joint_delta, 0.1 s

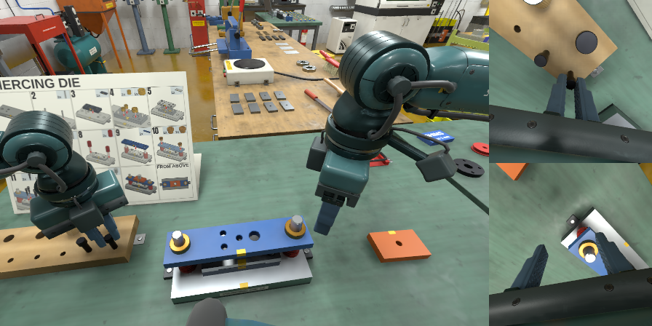R joints 105 52 -86 132 -72 96 24, 316 -172 148, 0 0 -100, -83 55 0, 67. L joints 90 56 -88 124 -90 92 -83, 371 205 63, 0 1 -100, 49 -87 0, 13. Torso joints 339. Base. Head -8 40. Camera 114 -12 427, 76 -11 -64, -14 -99 0

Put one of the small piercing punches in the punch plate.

R503548483515490497625509 L500500500500500500500487 B500500500 E501500
